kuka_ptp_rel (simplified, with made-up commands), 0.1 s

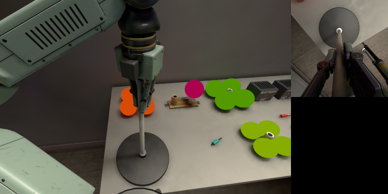R joints -65 112 44 121 44 112 -41, 493 -25 319, -1 0 -100, -55 -83 1, 14. Torso joints 609. Base. Head -6 42. Camera 239 -9 565, 74 -8 -67, -11 -99 0

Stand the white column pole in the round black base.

PTP_REL {A1 0.05, A2 0.03, A3 -0.08, A4 -0.17, A5 -0.03, A6 0.23, A7 11.72}
GRIP(9.7)
SET_torso({t1 -1.1})
